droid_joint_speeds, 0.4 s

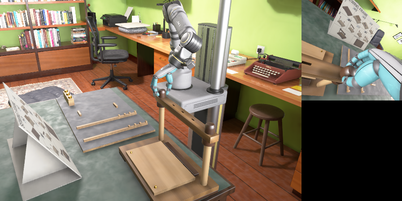R joints -15 19 52 99 -52 78 110, 359 302 246, -1 2 -100, 88 -47 -2, 22, tips 12 22 104, 20 57 105, 5 57 105. Torso joints 593. Base. Camera 830 1055 620, -44 -79 -42, -87 49 0

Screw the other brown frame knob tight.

[-0.34, 0.42, -0.27, -0.66, 0.25, 0.67, 0.78, 0.91, 0.000, 0.000, 0.000, 0.000, 0.000, 0.000, 0.000, 0.000, 0.000, 0.000, 0.000, 0.000, 0.000]
